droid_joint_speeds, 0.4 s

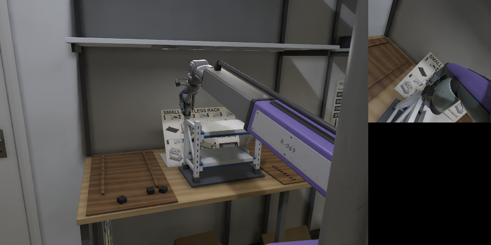R joints -18 106 263 -4 -67 3, 844 261 296, 3 -3 -100, 97 25 3, 22, tips 15 32 121, 20 69 123, 4 68 123, -13 62 120, -27 64 107. Torso joints 693. Base. Camera -302 411 544, 96 -12 -25, -12 -99 1

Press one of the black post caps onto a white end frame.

[0.00, 0.00, 0.000, 0.00, 0.00, 0.00, 0.73, -0.005, -0.043, 0.015, 0.000, 0.029, 0.005, -0.001, 0.021, 0.006, 0.000, 0.005, -0.002, 0.000, 0.006, 0.000, 0.000, 0.000, 0.000, 0.000]
